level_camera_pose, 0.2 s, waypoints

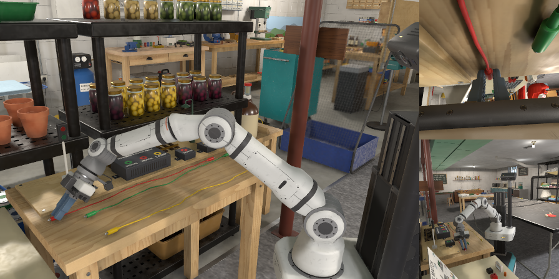R -433 577 870, -51 71 -49, 68 -1 -73, 11. Base. Camera 592, 1 35 94, 100 -3 0
R392644467449571451568499427011 B500500500

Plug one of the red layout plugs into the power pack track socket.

R392640467450572453570501428000
